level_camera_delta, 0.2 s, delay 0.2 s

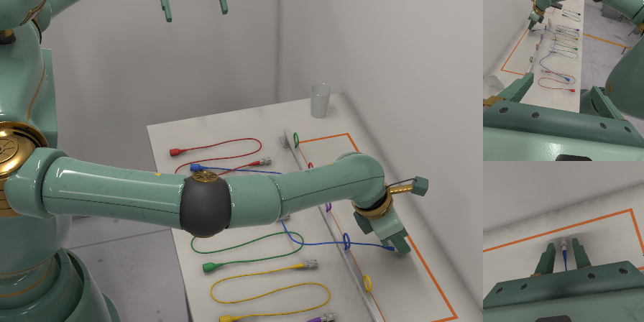R 279 952 838, 47 88 9, 20 0 -98, 33. L -107 712 1276, 21 57 -79, -97 -1 -26, 110. Camera 997, -1 67 75, 100 2 0

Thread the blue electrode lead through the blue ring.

R454419488504496485514 L500500500
